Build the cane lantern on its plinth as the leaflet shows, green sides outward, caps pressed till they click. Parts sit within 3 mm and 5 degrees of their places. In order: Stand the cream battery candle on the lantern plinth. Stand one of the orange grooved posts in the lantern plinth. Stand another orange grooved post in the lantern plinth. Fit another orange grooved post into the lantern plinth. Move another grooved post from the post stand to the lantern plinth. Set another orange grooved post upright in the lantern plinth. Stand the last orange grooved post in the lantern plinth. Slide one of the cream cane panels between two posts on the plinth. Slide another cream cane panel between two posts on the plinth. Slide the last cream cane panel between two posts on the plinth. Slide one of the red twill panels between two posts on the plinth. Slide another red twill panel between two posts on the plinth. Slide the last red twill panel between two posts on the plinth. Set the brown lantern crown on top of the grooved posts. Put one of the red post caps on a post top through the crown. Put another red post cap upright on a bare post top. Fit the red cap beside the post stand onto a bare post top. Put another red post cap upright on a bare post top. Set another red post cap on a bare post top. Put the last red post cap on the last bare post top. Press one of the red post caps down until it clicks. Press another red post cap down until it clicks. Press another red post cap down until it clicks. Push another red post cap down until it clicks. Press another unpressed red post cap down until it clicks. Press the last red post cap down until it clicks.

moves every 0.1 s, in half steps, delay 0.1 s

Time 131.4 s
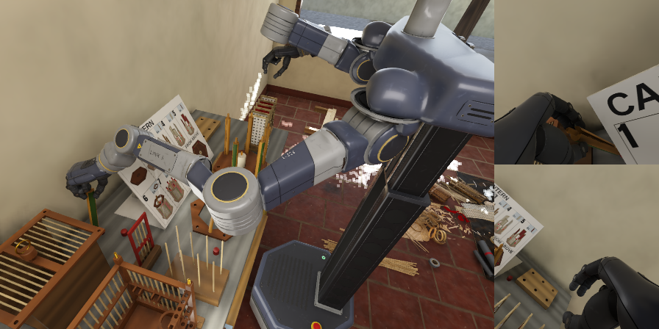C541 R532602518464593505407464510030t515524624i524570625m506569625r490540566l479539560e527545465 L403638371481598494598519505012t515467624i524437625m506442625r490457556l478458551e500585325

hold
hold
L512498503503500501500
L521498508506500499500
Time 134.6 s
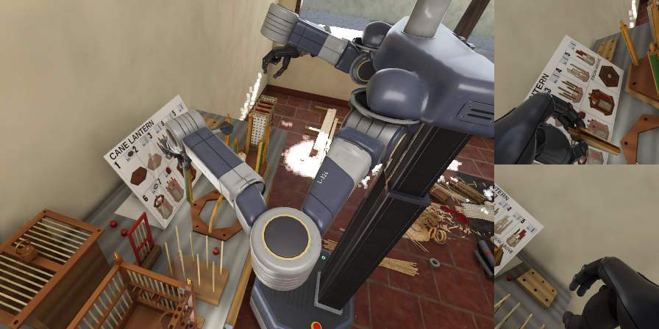C541 R532602518464593505407464510030t515524624i524570625m506569625r490540566l479539560e527545465 L465625398500600506532506406012t515467624i524437625m506442625r490457556l478458551e514581304

L534498601496562500500e428504587
L536498604496562500500e431500599
L537498613496558500500e437500612
L539498618496554502500e445496621
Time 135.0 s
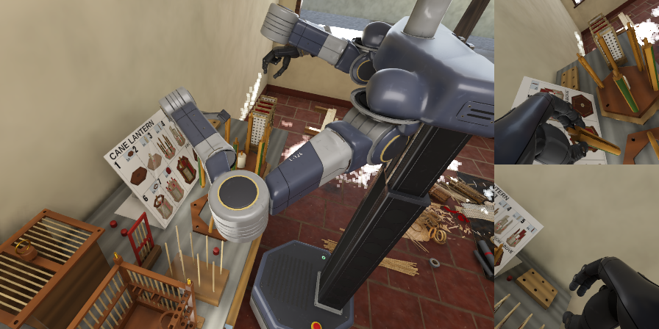C541 R532602518464593505407464510030t515524624i524570625m506569625r490540566l479539560e527545465 L471625417502600503492503400012t515467624i524437625m506442625r490457556l478458551e502581319

L542500619499546503500e455492625
L540502615499538503500e470494624
L537508602498530501500e484498611
L530512581498522501500e493496592
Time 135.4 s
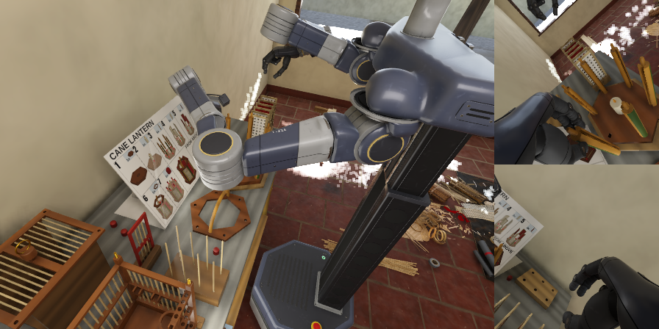C541 R532602518464593505407464511030t515524624i524570625m506569625r490540566l479539560e527545465 L480626446502600499457500410012t515467624i524437625m506442625r490457556l478458551e492580351

L518518549501510502500i499507499m501503499
L509520522501504502500
L504514505
hold
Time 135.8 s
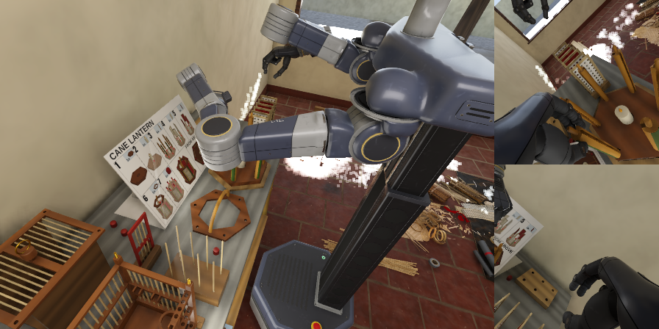C541 R532602518464593505407464511030t515524624i524570625m506569625r490540566l479539560e527545465 L483630453501600499452499412013t515467624i524437626m507442625r490457556l478458551e492581360

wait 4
L501498497
hold
hold
L501500497
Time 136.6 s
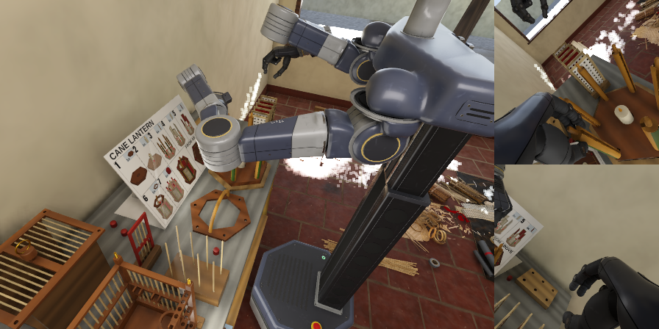C541 R532602518464593505407464510030t515524624i524570625m506569625r490540566l479539560e527545465 L483630453501600499452500412013t515467624i524437626m507442625r490457556l478458551e492581359

hold
hold
L503500497506498498500i498508497m499503499
L503500497508496494500
L503500497507498495500
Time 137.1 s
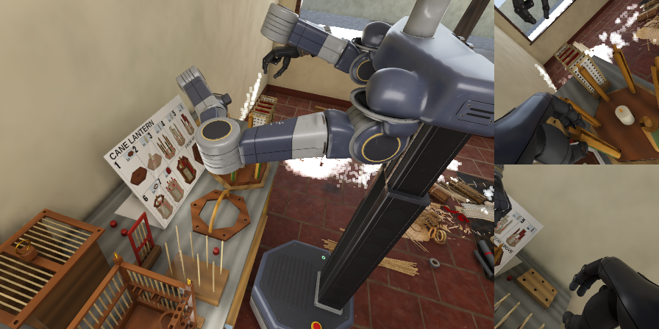C541 R532602518464593505407464511030t515524624i524570625m506569625r490540566l479539560e527545465 L483631453503600502454503412012t514467624i524438626m506442625r490457556l478458551e492583357

L501500497
L501500497502498499500
hold
hold
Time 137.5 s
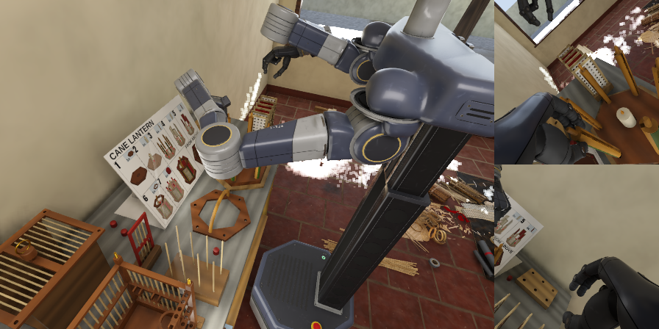C541 R532602518464593505407464511030t515524624i524570625m506569625r490540566l479539560e527545465 L483631452504600504454505411012t514467624i523438625m506442625r490457556l478458551e492584357

hold
L502500499
L499502498
L499506498
L502508499
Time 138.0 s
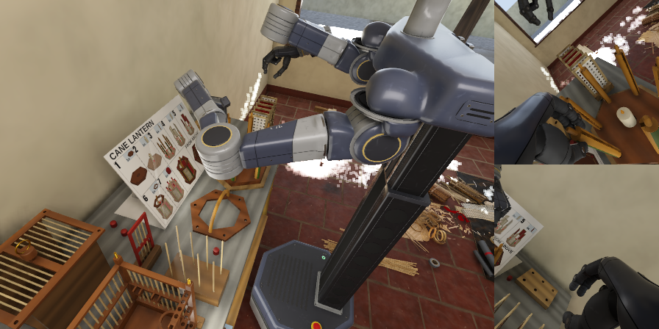C541 R532602518464593505407464510030t515524624i524570625m506569625r490540566l479539560e527545465 L482631452504600504454505411012t514467624i523438625m506442625r490457556l478458551e492584357

L502510499
L502510499
L504510498500502500500
L506510498
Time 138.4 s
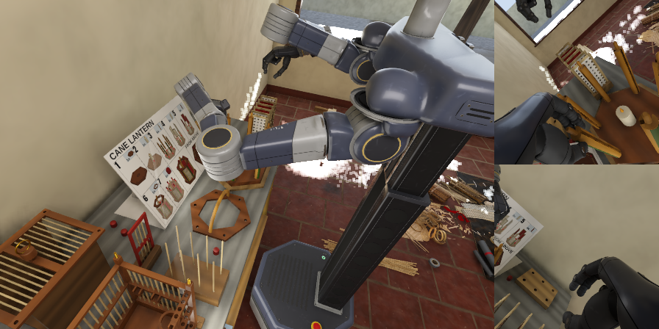C541 R532602518464593505407464510030t515524624i524570625m506569625r490540566l479539560e527545465 L482634453504600504454505411012t514467624i523438625m506442625r490457556l478458551e493586357

L506510498501502502500
L504508498
L504506498499500503500
L504504498
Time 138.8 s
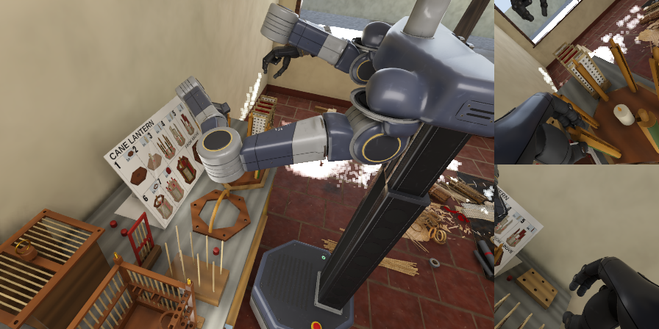C541 R532602518464593505407464511030t515524624i524570625m506569625r490540566l479539560e527545465 L483636453503600504453505412012t514467624i523438625m506442625r490457556l478458551e493587357

L504502498
hold
hold
L502500499t502493498i499505498m500502499
L502502499t500498500i500501500m500501500
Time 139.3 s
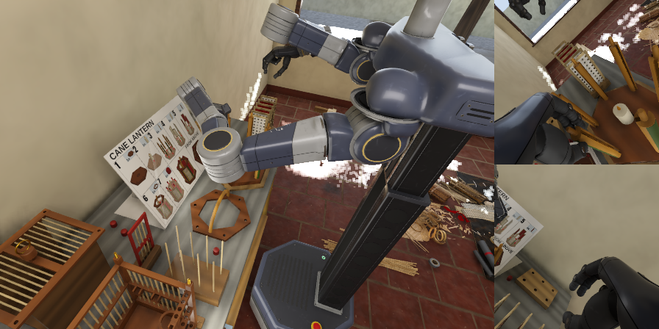C541 R532602518464593505407464511030t515524624i524570625m506569625r490540566l479539560e527545465 L483637453503600503453504412013t514467624i523437625m506442625r490457556l478458551e493587357

Lt500501500i500499500m500499500
Lt500502500i500498500m500497500
Lt500503500i500497500m500496500
Lt500505500i500495500m500493500r500501501l500500501
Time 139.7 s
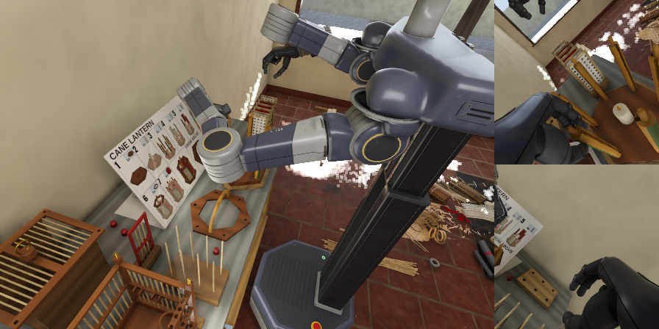C541 R532602518464593505407464511030t515524624i524570625m506569625r490540566l479539560e527545465 L483637453503600503453504412017t514469624i524435626m506440625r490457556l478458551e493587357

Lt500506500i500495500m500491500r500502504l501502503
Lt501505500r500501503l500501503
Lr500502506l501502505
Lr500500504l500501503
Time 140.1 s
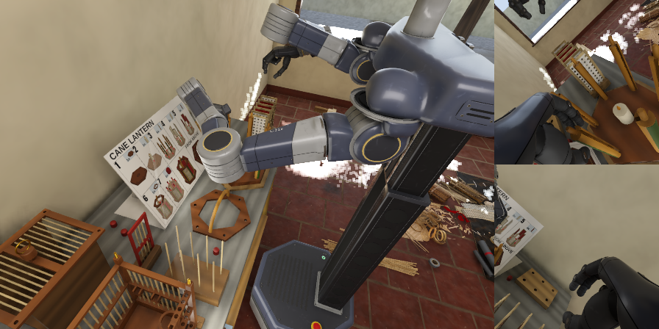C541 R532602518464593505407464510030t515524624i524570625m506569625r490540566l479539560e527545465 L483637453503600503453504412030t515476624i524430626m506431625r490459560l478460555e493587357

L501484497r500500504l500500503
L501464497r500500502l500500502e494478501
L502444499r500500502e492468501
L504434498l501500501e493468503
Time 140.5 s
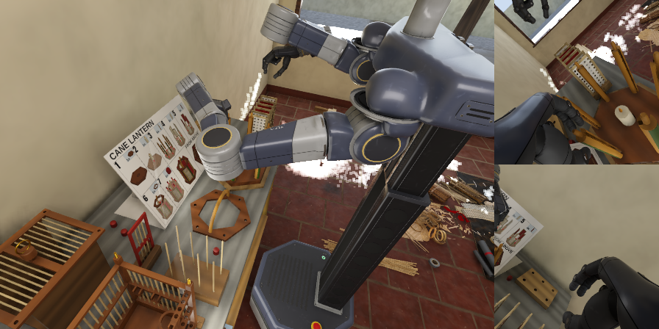C541 R532602518464593505407464511030t515524624i524570625m506569625r490540566l479539560e527545465 L483630453503600503453504412031t515476624i524430626m506430625r490459564l478461558e492583357

L504438498r500500502l501500501e494472502
L503452497r500501501e495476504
L502470499r500501501e497482503
Le500496504
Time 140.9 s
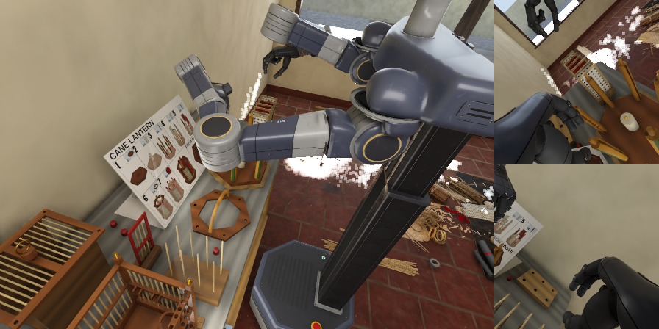C541 R532602518464593505407464511030t515524624i524570625m506569625r490540566l479539560e527545465 L483620453503600504453504412031t515476624i524430626m506430625r490459566l479461559e491578357

L502498499
hold
hold
R502494499 L501494497
R502480499e499482498 L501480497e499480503
